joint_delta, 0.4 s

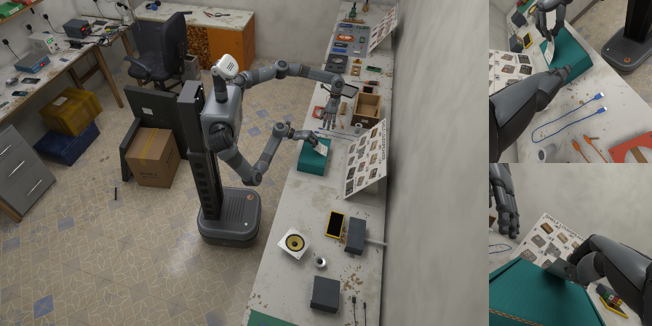R joints 28 8 -65 92 -52 -86 91, 551 70 944, 69 -7 -72, 70 -22 68, 0, tips 17 44 122, 24 54 124, 6 56 122, -13 49 119. L joints 76 58 -85 47 -57 80 81, 637 310 951, 5 29 -96, 14 95 29, 29, tips 58 -103 74, 33 -143 96, 6 -153 101, -22 -145 97. Torso joints 658. Base. Camera 391 -1237 2260, -13 64 -76, 99 14 -5

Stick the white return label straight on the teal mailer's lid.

R489487488491483479510500t507527485i498479488m500490495r500500500 L500500500500500500500499t500500500i500500500m500500500r500499500
